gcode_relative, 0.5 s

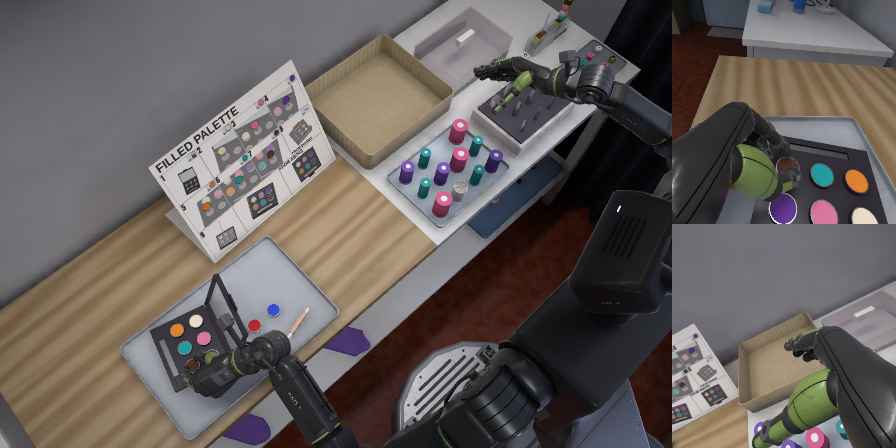R 504 -305 295, 41 75 -52, 86 -51 -7, 96, tips 15 -12 123, 21 106 124, 4 106 125, -13 107 122, -28 104 102. L 526 543 46, 67 13 -73, 19 -98 0, 7, tips 15 -30 124, 16 -60 126, 6 -43 74, -10 -40 66, -21 -39 60. Base. Camera 72 558 1378, 33 -32 -89, -67 -74 1

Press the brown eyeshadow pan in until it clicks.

T2 G91 G1 X0.3 Y-0.1 Z-6.1 A0.0 B0.0 C0.0 S0.0
T2 M100 (thumb) -0.5 -5.6 0.0
T2 M100 (index) 1.0 7.0 -0.8
